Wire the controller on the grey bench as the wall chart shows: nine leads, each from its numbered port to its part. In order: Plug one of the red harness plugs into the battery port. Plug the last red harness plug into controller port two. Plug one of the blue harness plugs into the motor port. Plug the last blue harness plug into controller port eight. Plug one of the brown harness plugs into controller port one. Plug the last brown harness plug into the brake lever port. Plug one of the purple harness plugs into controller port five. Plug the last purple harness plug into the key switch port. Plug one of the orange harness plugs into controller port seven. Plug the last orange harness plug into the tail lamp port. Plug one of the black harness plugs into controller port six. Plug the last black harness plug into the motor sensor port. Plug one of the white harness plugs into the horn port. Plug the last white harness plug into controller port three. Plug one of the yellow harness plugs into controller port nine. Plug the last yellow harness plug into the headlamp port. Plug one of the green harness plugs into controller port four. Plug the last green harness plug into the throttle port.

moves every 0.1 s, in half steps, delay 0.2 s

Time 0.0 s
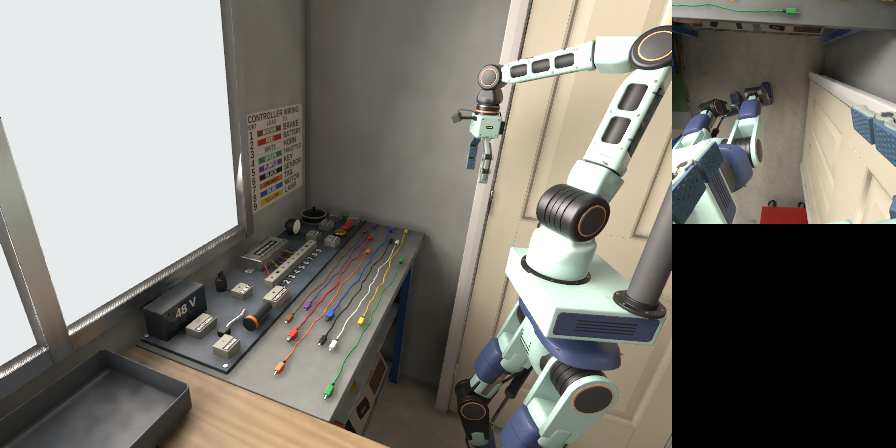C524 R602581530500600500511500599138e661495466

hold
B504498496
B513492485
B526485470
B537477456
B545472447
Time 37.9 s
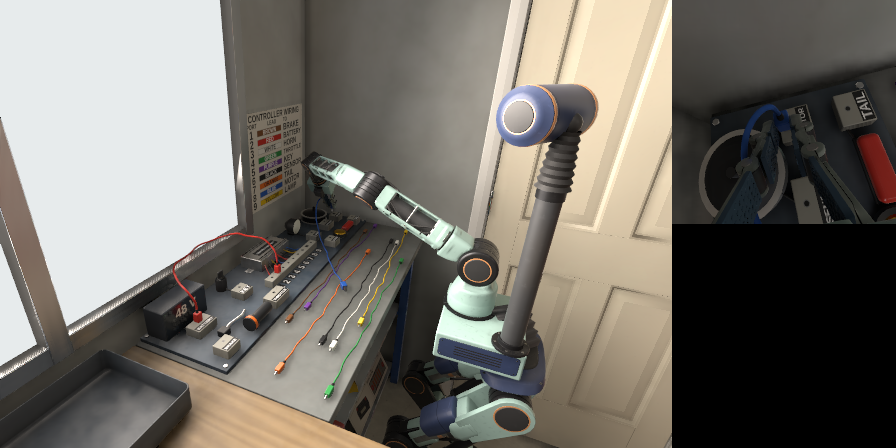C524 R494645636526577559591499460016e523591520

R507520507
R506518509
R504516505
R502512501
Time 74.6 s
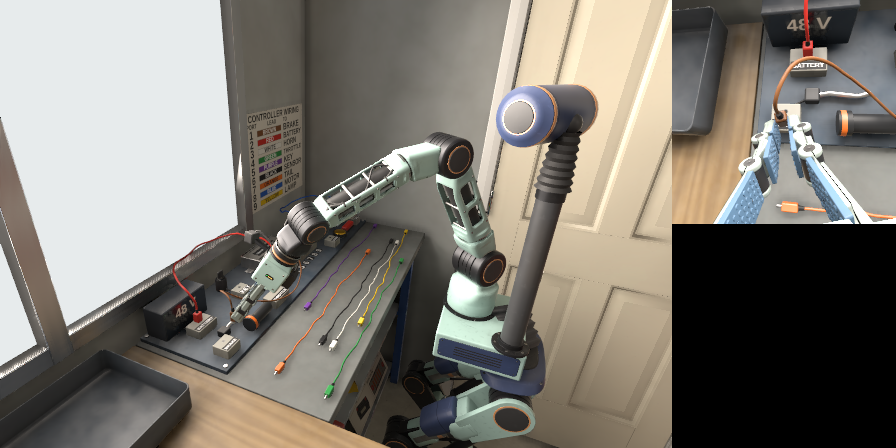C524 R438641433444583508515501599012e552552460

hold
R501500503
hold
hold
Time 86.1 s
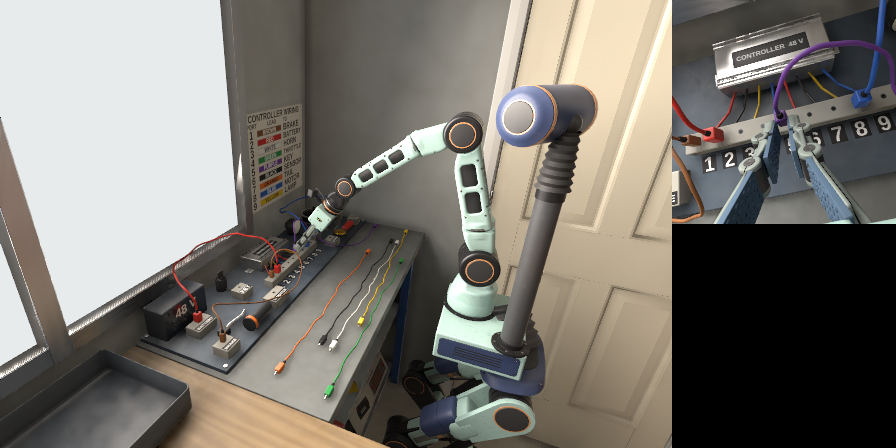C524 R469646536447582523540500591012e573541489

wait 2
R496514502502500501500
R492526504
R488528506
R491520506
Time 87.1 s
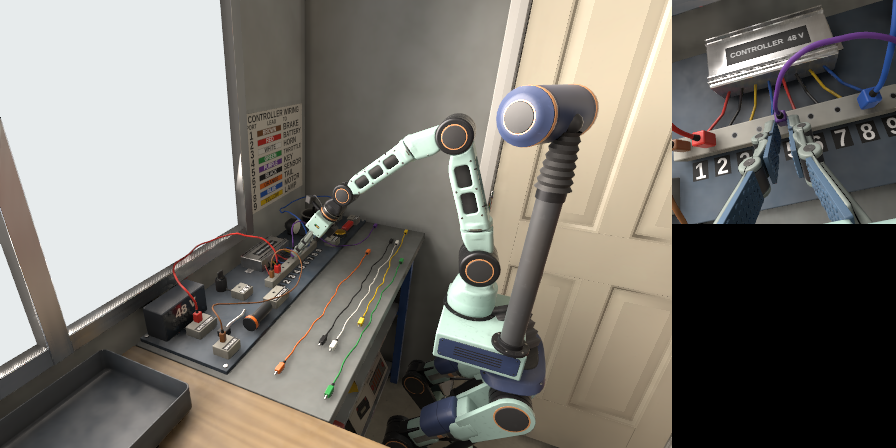C524 R467651537447581524541500591012e569543491

R499508502
hold
R499510502
R499516502
R499522502
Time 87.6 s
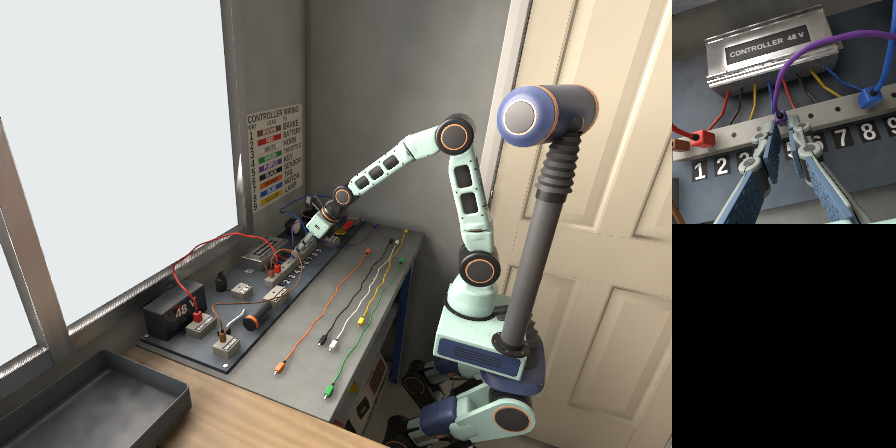C524 R467652537447581524541500591012e568543491

R499526502
R499530502
hold
R499520502
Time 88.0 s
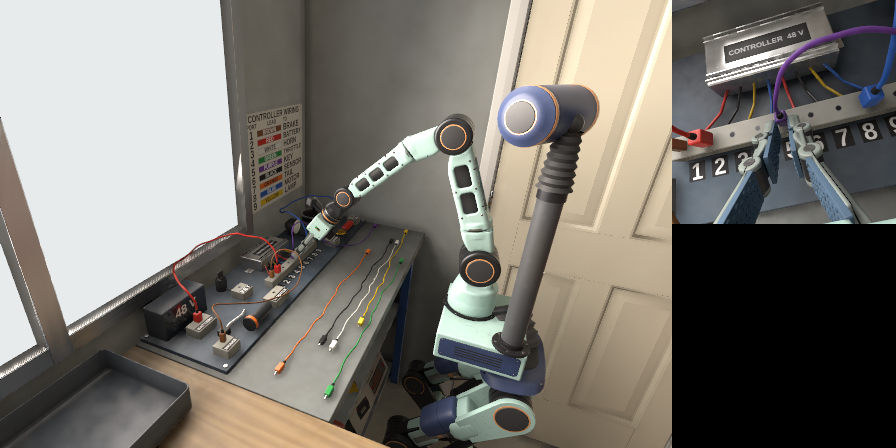C524 R467653537445580524540500591012e568543491

R499510502
R499500502
R499498502
hold
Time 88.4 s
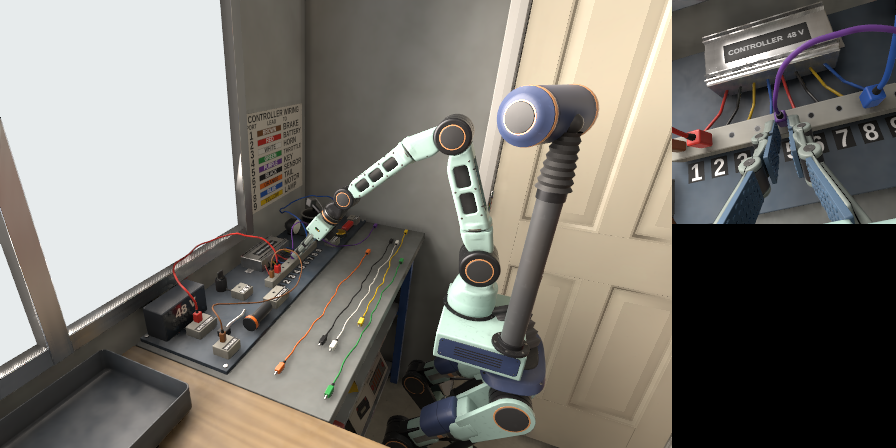C524 R467653537446581524540500591012e568543491

hold
R502498501500500500510
hold
hold
hold
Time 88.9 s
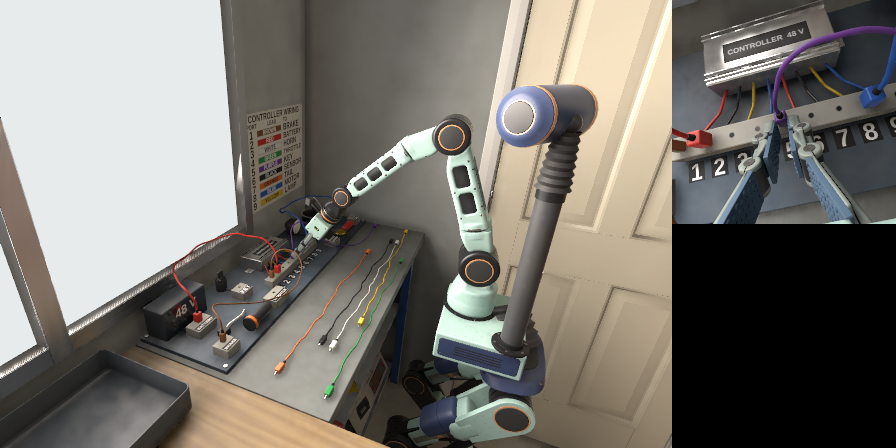C524 R467653537447582523540500591014e568543491

R505490496
R515470493
R527444489501498498500
R539424486503496495500
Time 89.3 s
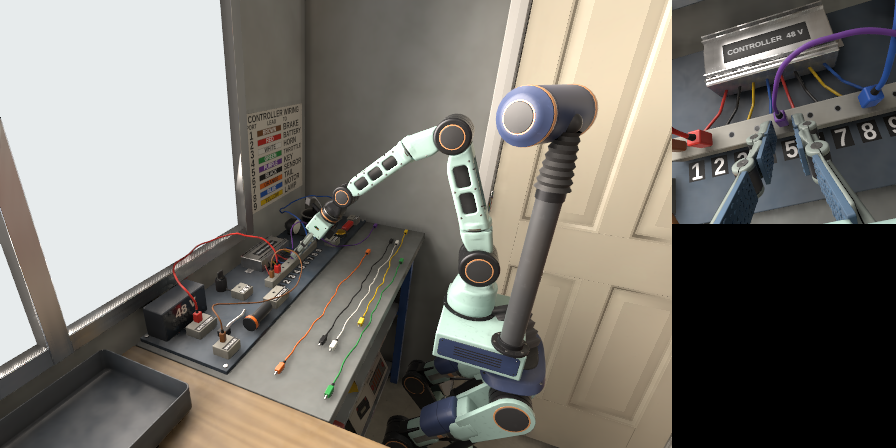C524 R467652537447582523541500591022e569543491

R552410492507488486518
R564406510513480475500
R572414533515474464500
R579428558519470455500
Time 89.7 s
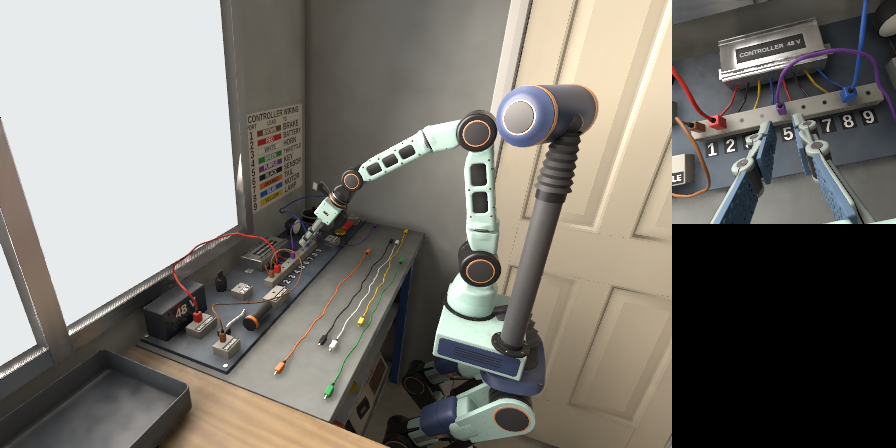C524 R475637535450583524536495593025e582539486

R576450580519468448500
R571472591519470445500
R568486598520472443500
R566494602520474443500
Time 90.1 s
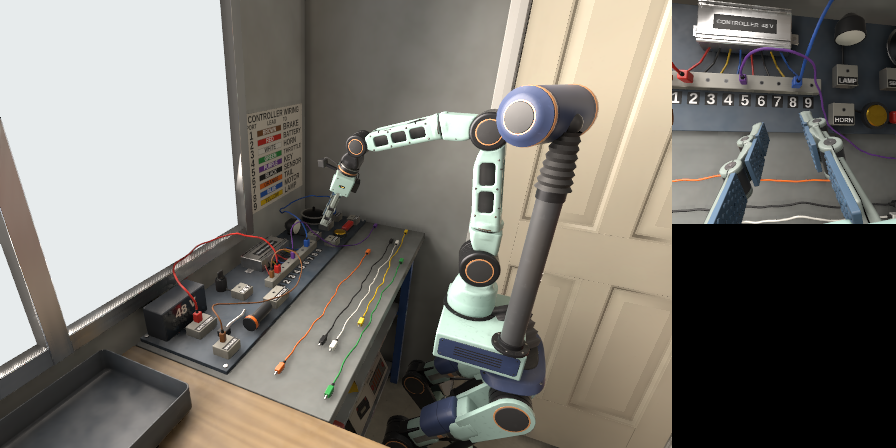C524 R492621546472592527511476596040e587539486

R564498601517476444500
R563502602517476444500
R561508601516476445500e437520524
R561514601515476447500
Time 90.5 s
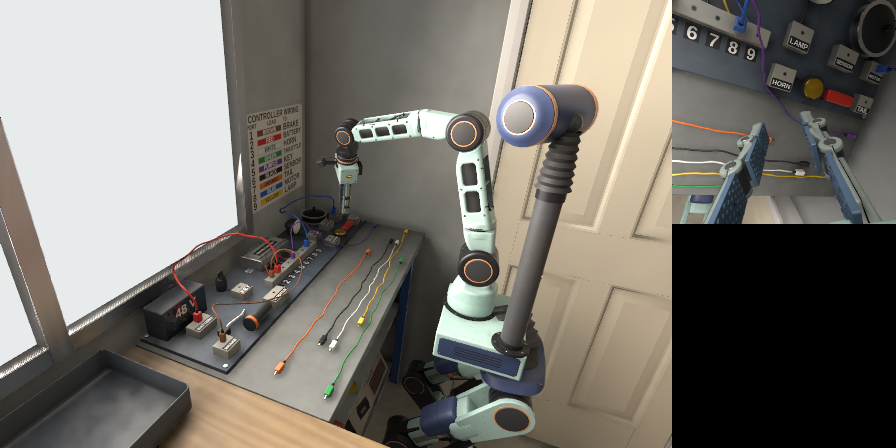C524 R506619567505593536479466592040e575541491

R560522600515474447500
R559530597514472451500
R557542596513470453500
R554556591510468458500
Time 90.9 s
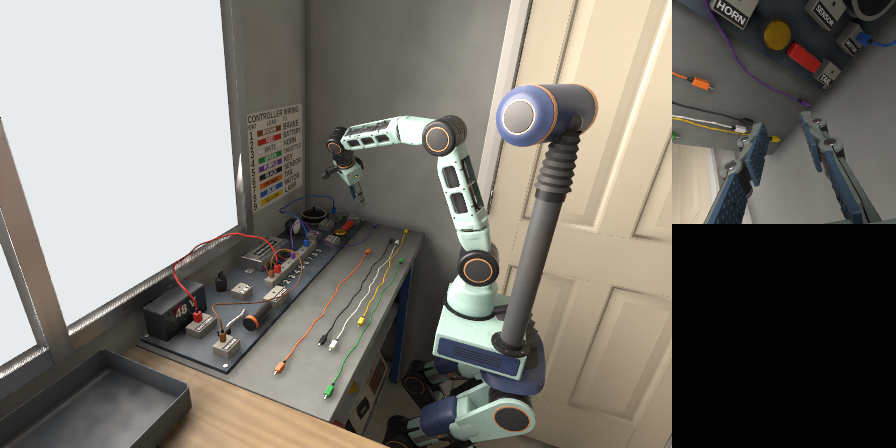C524 R520621588532582548450471582040e562546497

R550570589509466462500
R546582581507464466500
R538588568505464472500
R528588554504466481500
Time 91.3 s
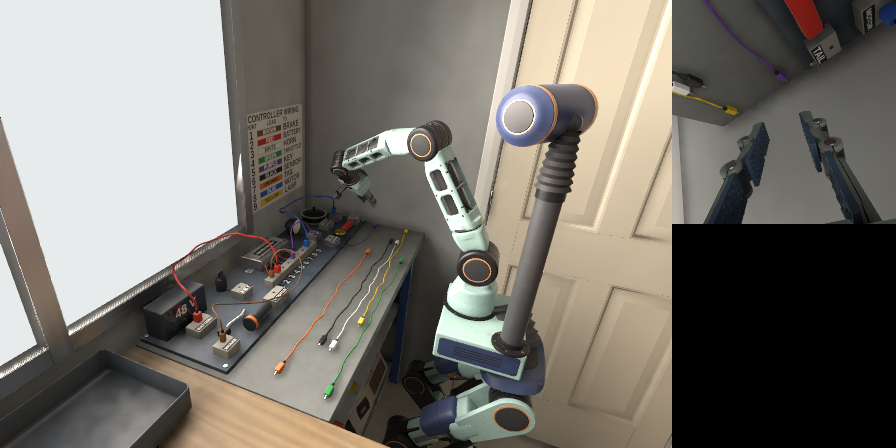C524 R533635610543564564423488563040e553552505

R521578536502472487500
R511560522500482493500
R505538511498490496500
R502516504
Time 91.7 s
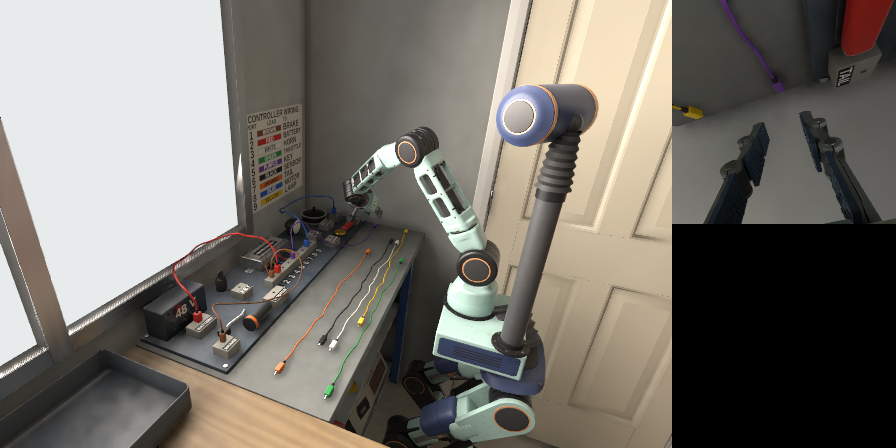C524 R539650620537557573411498546040e549556508

R502504501500498500500
R500502500
hold
R503508507500498500482
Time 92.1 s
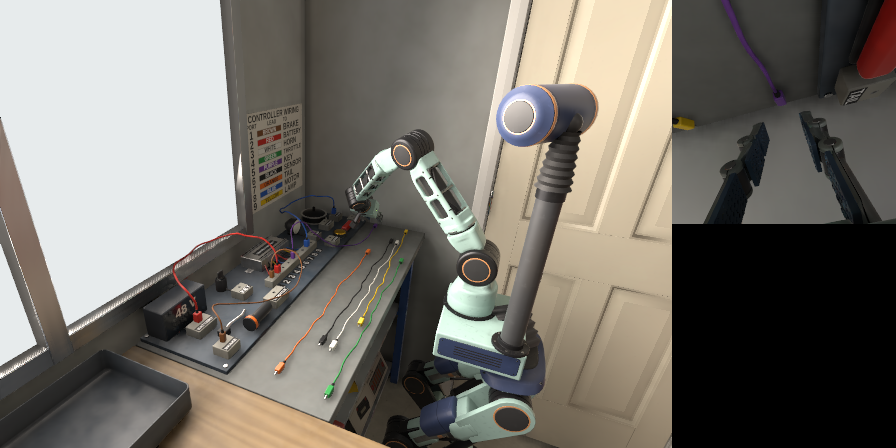C524 R540655621535557574409500542040e547558510

R511522520500494500500
R513532524500494500500
R509530516
R501524506
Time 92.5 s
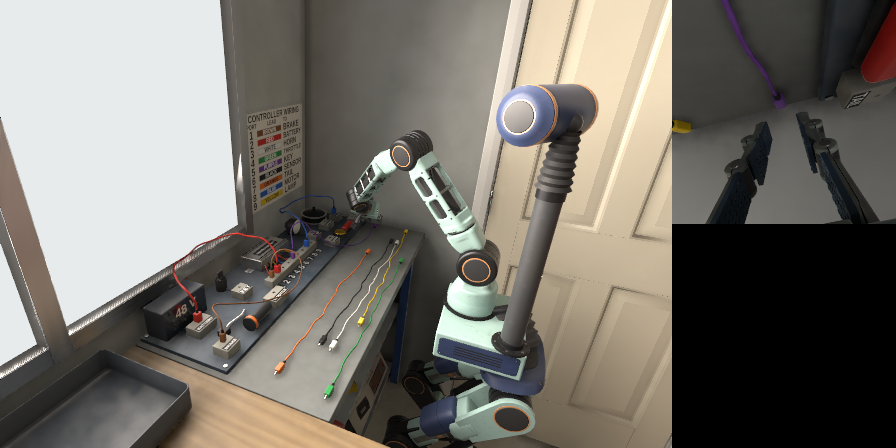C524 R540657623533557575408500540027e546559511

R499516502
R498510499
hold
R500500500
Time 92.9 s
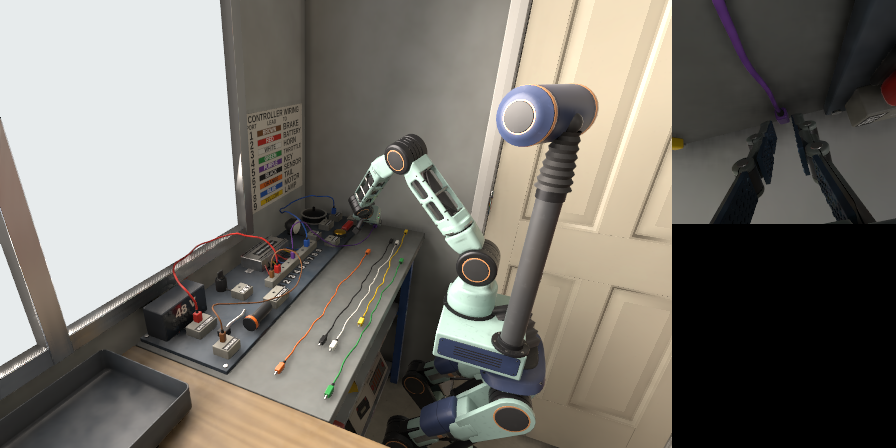C524 R542663625532557575408500539022e543562513

R500500500499500502478
hold
R500500500
hold
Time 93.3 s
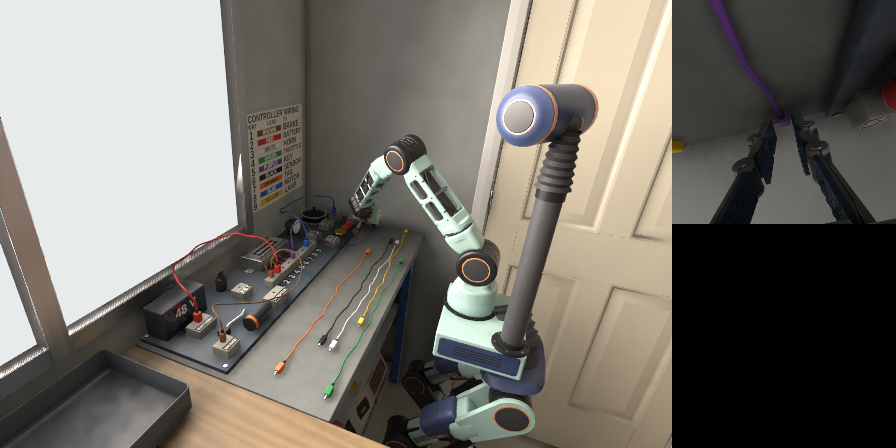C524 R542663625532557575408500539021e543562513

hold
hold
hold
hold
